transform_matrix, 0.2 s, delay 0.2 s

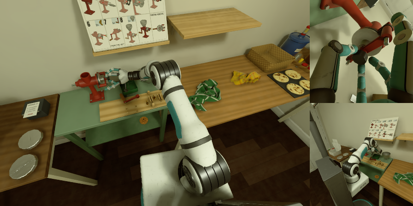R 738 388 158, 19 97 -13, 15 10 98, 34, tips 0 -26 146, 89 -29 145, 15 20 146, -14 20 146, -89 -29 145. Base. Head -9 54. Camera 16 176 789, 58 -10 -81, -16 -99 0
matrix: -0.970 0.146 0.192 0.738 0.207 0.099 0.973 0.388 0.124 0.984 -0.126 0.158; gripper: 0.034; thumb: 0.000 -0.026 0.146; index: 0.089 -0.029 0.145; middle: 0.015 0.020 0.146; ring: -0.014 0.020 0.146; little: -0.089 -0.029 0.145
base: 0.000 0.000 0.000
head: -0.162 0.941

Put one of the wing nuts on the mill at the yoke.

matrix: -0.970 0.147 0.192 0.736 0.208 0.099 0.973 0.377 0.124 0.984 -0.126 0.158; gripper: 0.035; index: 0.090 -0.029 0.145; middle: 0.015 0.021 0.146; ring: -0.015 0.020 0.146; little: -0.090 -0.029 0.145
